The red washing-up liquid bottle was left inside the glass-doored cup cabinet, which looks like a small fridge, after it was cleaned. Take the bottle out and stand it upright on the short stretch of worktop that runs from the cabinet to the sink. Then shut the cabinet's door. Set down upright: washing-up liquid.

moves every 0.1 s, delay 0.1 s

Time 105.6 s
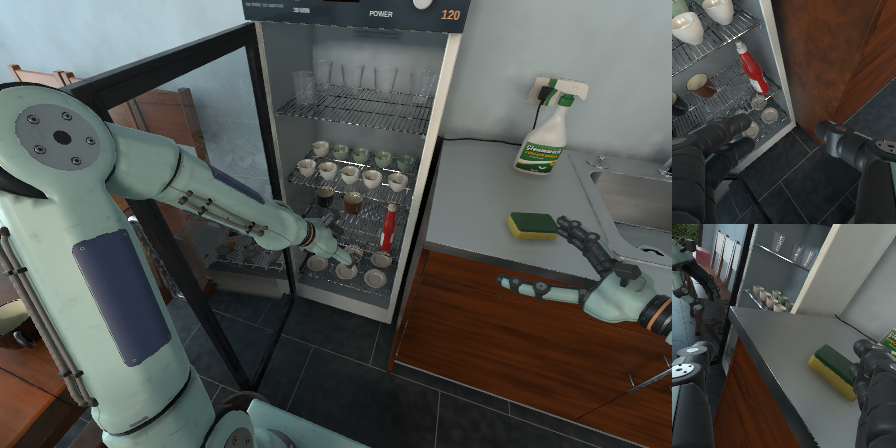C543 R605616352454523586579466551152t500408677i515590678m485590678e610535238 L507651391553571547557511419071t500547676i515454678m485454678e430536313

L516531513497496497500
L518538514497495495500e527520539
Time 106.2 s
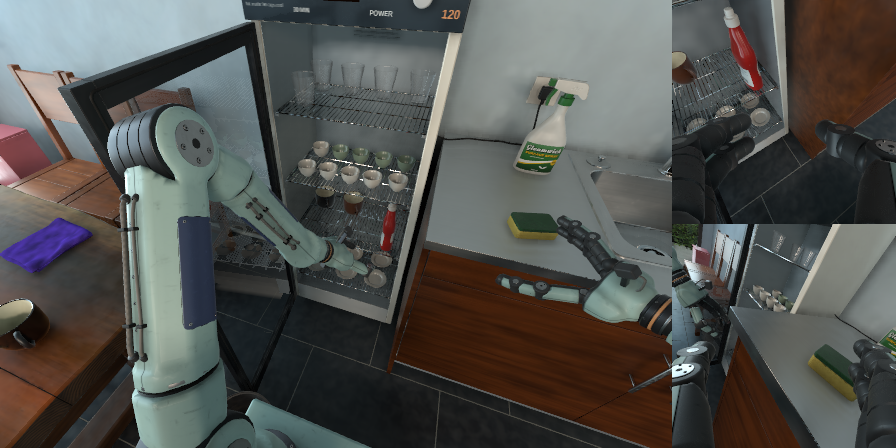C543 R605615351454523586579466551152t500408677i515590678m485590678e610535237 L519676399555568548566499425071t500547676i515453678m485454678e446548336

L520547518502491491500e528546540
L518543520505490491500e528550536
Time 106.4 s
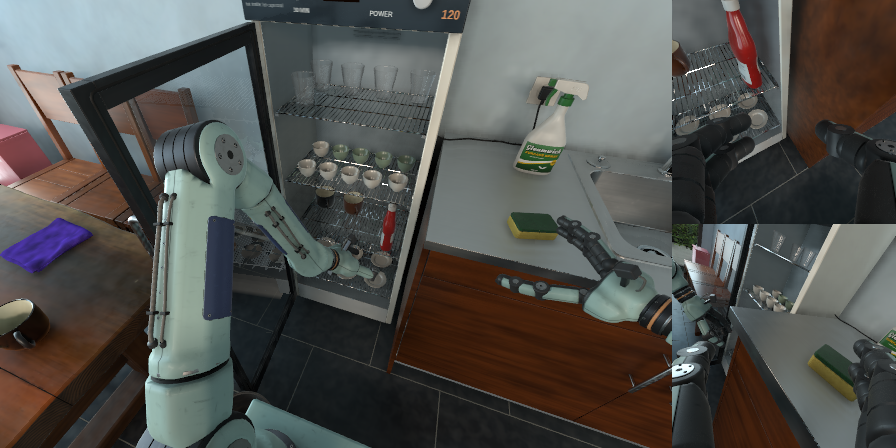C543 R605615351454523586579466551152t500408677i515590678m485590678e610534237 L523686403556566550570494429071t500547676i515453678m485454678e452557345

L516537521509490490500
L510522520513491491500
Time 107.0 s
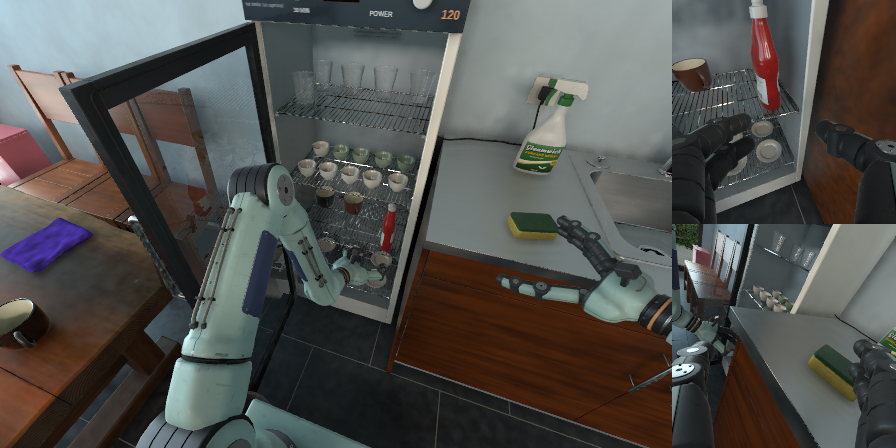C543 R605615352454523586579466551152t500408677i515590678m485590678e610535238 L530698420556541572580498440071t500547676i515453678m485454678e466583361

L515512549507501496500
L516513547505502496500
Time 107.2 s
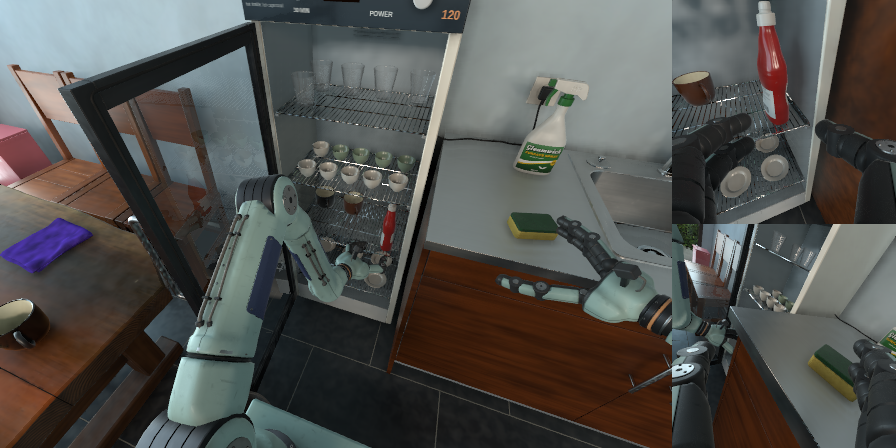C543 R605616351454523586579466551152t500408677i515590678m485590678e610535238 L534701430557534575579500439071t500547676i515453678m485453678e467591364

L514513542504502497500
L510511532502502498500
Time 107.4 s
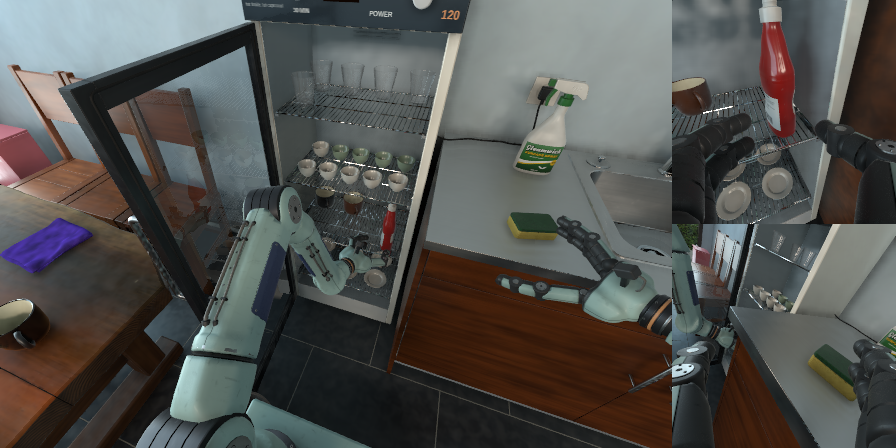C543 R605616351454523586579466551152t500408677i515590678m485590678e610535238 L537703440559530575578500438071t500547676i515453678m485453678e468599366

L507506522501502499500
L503502512501501499500
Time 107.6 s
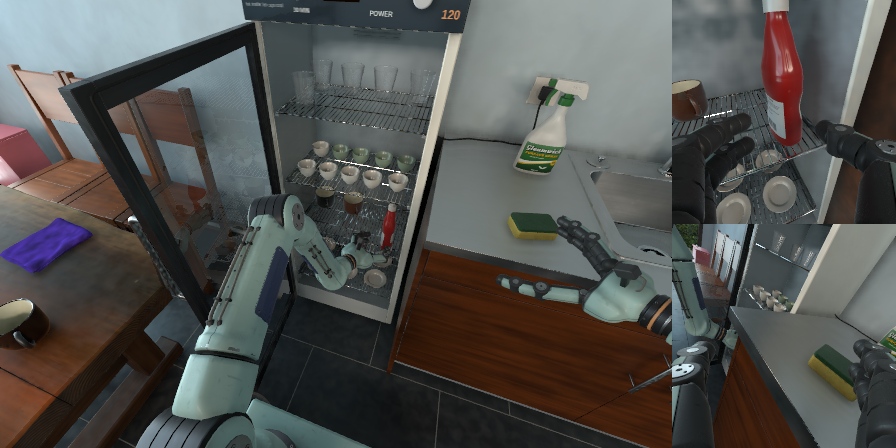C543 R605616351454523586579466551152t500408677i515590678m485590678e610535238 L539706447561528574577500436071t500547676i515453678m485453678e469607367

hold
hold
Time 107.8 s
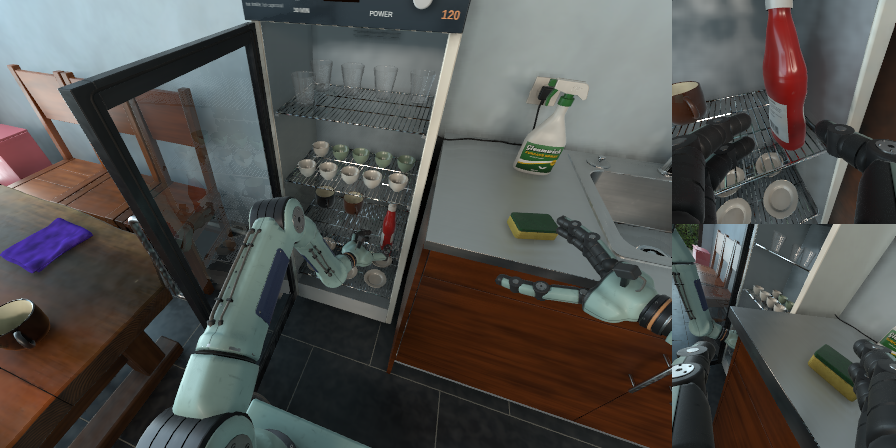C543 R605616351454523586579466552152t500408677i515590678m485590678e610535238 L540706448561528574577500436071t500547676i515453678m485453678e469607367

hold
L506501507500498500500e502504500
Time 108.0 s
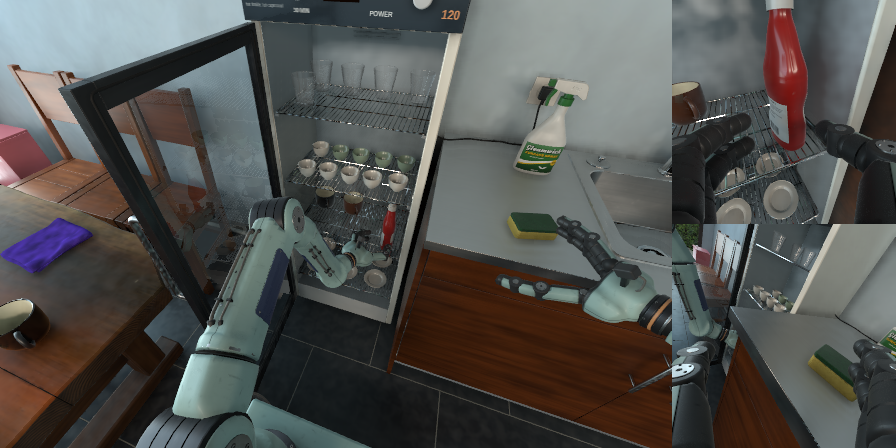C543 R605616352454523586579466552152t500408677i515590678m485590678e610535238 L539706448561527574577500436071t500547676i515453678m485453678e469608367

L513501513
L515501516500498500500
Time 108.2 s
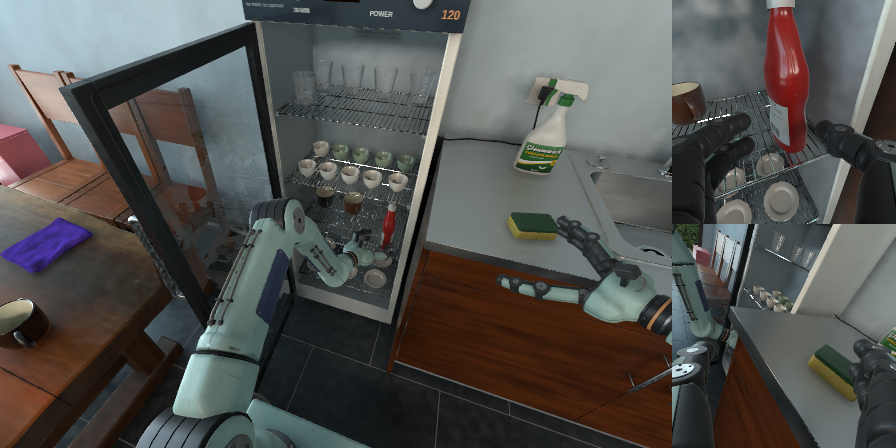C543 R605616352454523586579466552152t500408677i515590678m485590678e610535238 L541706450560527575578500437071t500547676i515453678m485453678e470608368

L514501517
L514501518
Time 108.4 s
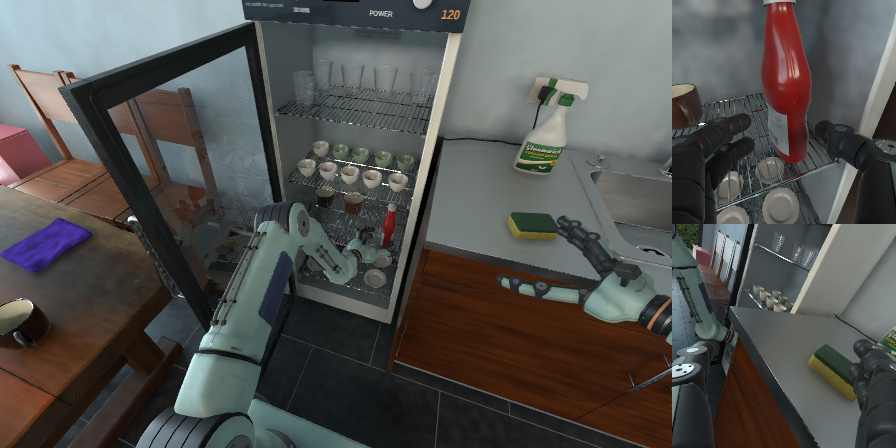C543 R605615352454523586579466552152t500408677i515590678m485590678e610535238 L544706453560527576579500438071t500547676i515453678m485453678e472610367

L514502517t500498500i500502500m500502500
L512500513t500495500i500505500m500505500
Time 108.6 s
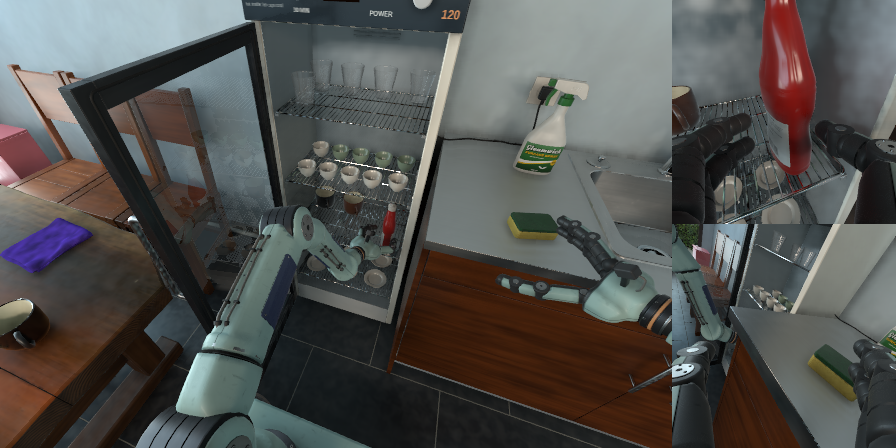C543 R605616351454523586579466552152t500408677i515590678m485590678e610535238 L547707457559527576579500438071t500547676i515454678m485454678e474613367

L510500508t500492500i500509500m500509500
L506499504t500490500i500511500m500511500
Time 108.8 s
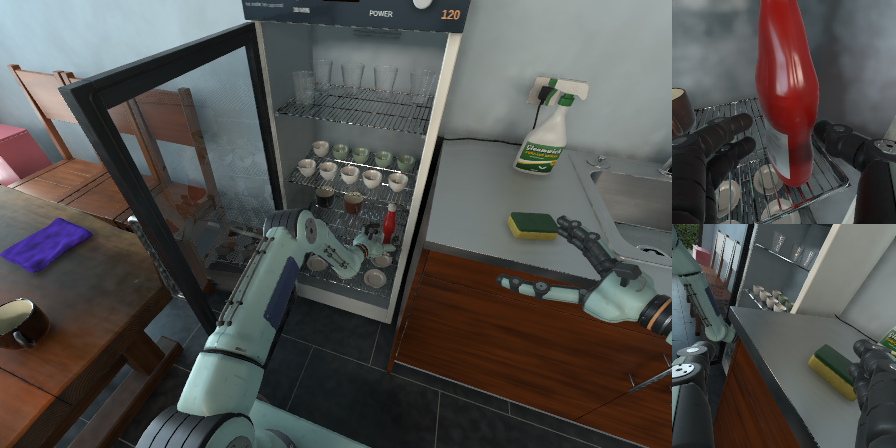C543 R605616351454523586579466552152t500408677i515590678m485590678e610535238 L550707460559527576579500438063t500543676i515458678m485458678e476616367

Lt500489500i500512500m500512500
Lt500489500i500512500m500512500
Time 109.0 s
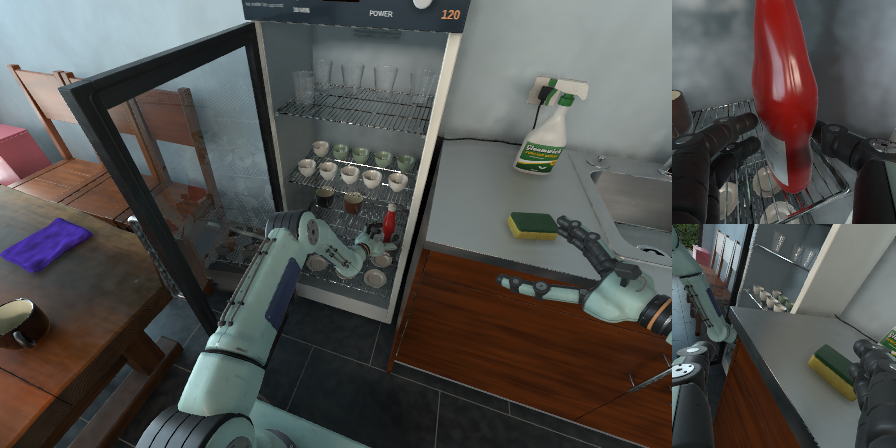C543 R605616352454523586579466552152t500408677i515590678m485590678e610535238 L551707461559527576579500438050t500537676i515464678m485465678e477616367

Lt500501500i500500499m500505500
Lt500495499i500504499m500503499
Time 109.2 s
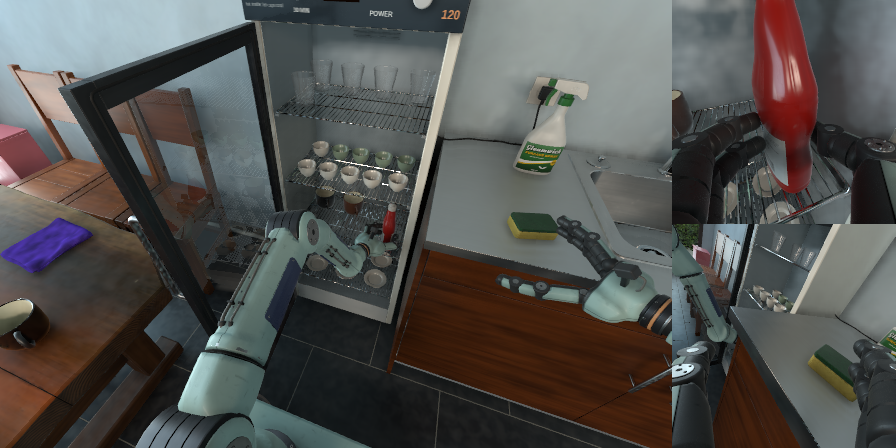C543 R605616352454523586579466552152t500408677i515590678m485590678e610535238 L551707461559527576579500438046t500536677i515466679m485468679e477616367

Lt500484495i500513496m500511496
Lt500472491i500521494m500519494
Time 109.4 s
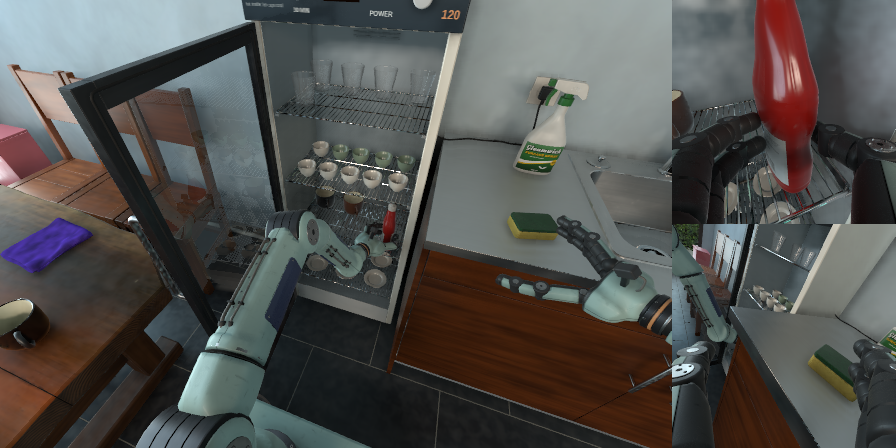C543 R605616351454523586579466552152t500408677i515590678m485590678e610535238 L551707461559527576579500438047t500536677i515465678m485468678e477616367

Lt500470489i500523493m500521493
Li500524493m500522493
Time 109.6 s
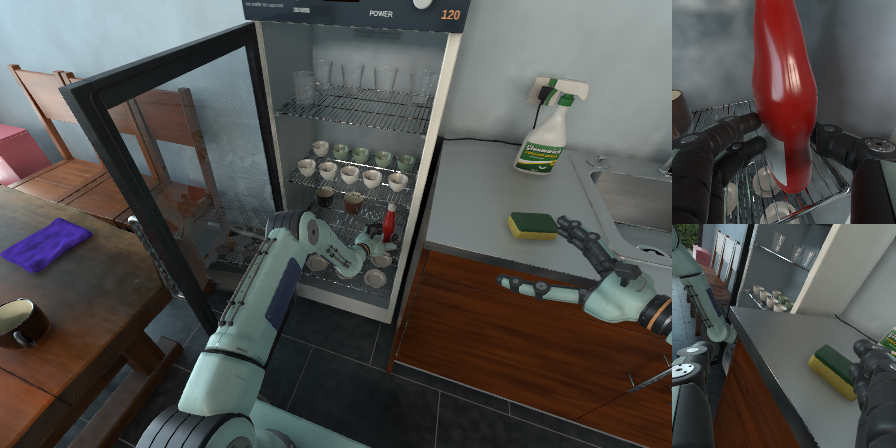C543 R605616352454523586579466552152t500408677i515590678m485590678e610535238 L551707461559527576579500438043t500534676i515466678m485469678e477616367

Lt500472490
hold
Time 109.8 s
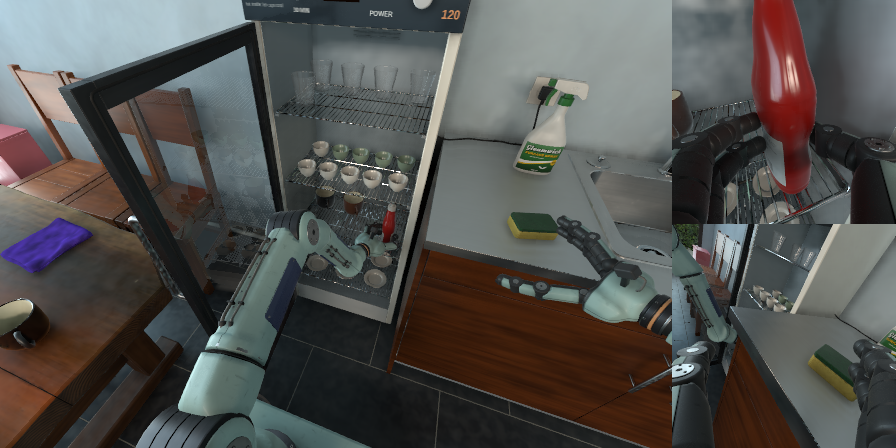C543 R605616352454523586579466552152t500408677i515590678m485590678e610535238 L551707460559527576579500438043t500533676i515466678m485469678e477616367

hold
L500500500
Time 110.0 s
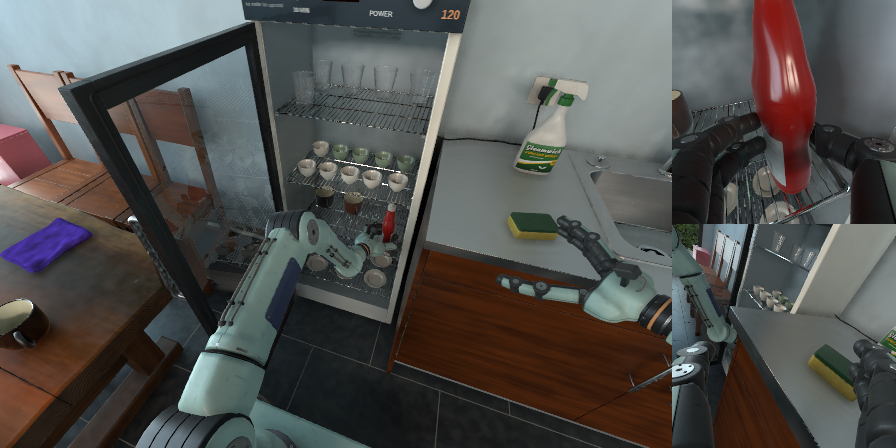C543 R605616352454523586579466552152t500408677i515590678m485590678e610535238 L551707460559528576579500438043t500533676i515466678m485469678e477616367

hold
L500498500
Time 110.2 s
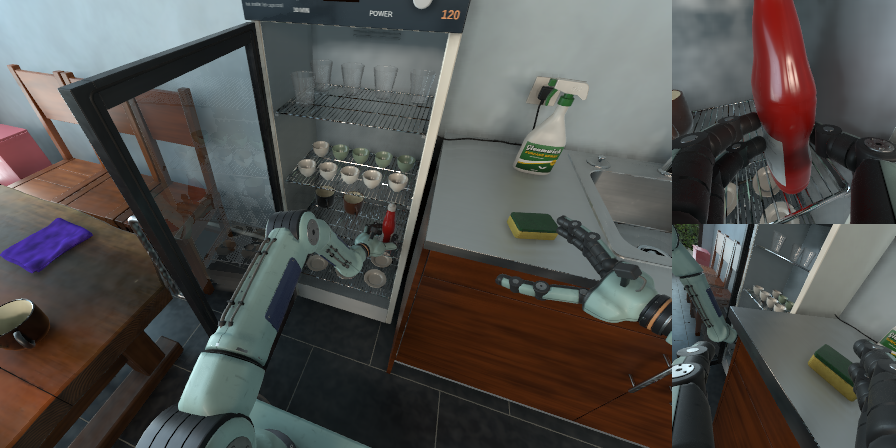C543 R605616352454523586579466552152t500408677i515590678m485590678e610535238 L551707461559527576579500438043t500533676i515466678m485469678e477616367

L499495500
L498493500500501500500
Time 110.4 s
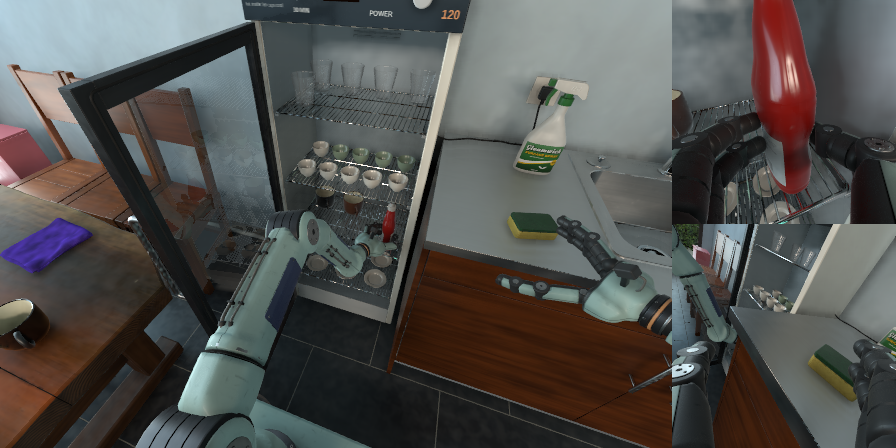C543 R605616351454523586579466552152t500408677i515590678m485590678e610535237 L551707460559528576579500438043t500533676i515466678m485469678e477615367

L496490501
L494489501
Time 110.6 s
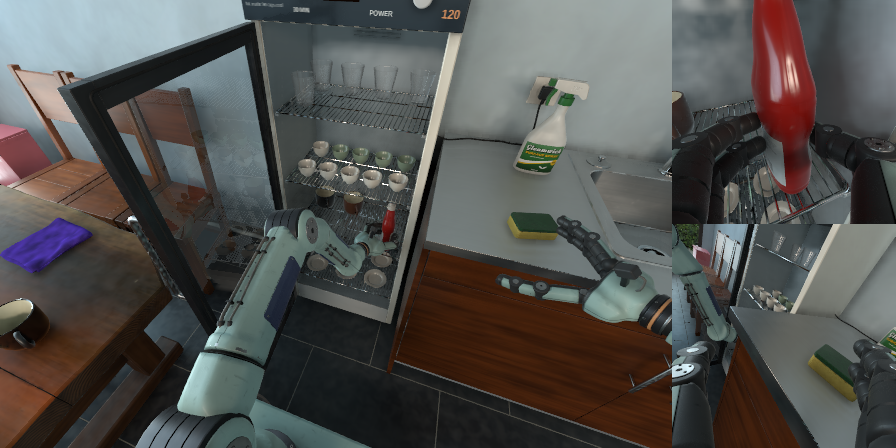C543 R605616351454523586579466552152t500408677i515590678m485590678e610535237 L550705460560528575578500438043t500533676i515466678m485469678e476614367

L494489501
L496493500
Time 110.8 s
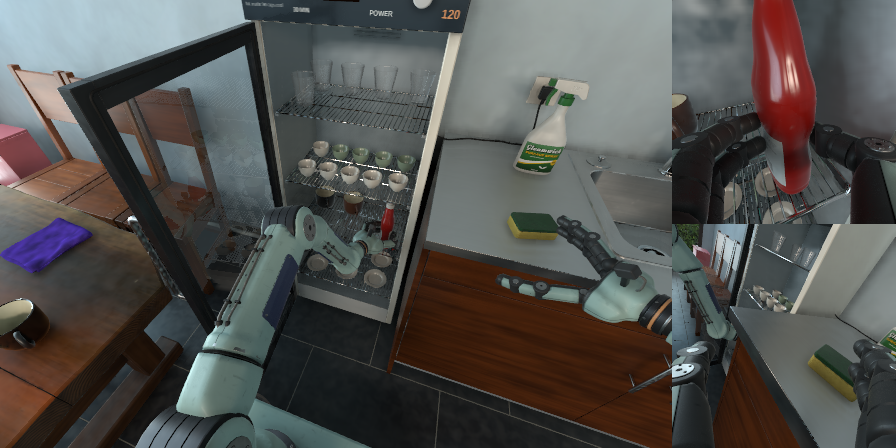C543 R605616351454523586579466552152t500408677i515590678m485590678e610535237 L549703461560528575578500438043t500533676i515466678m485469678e475613367

hold
hold
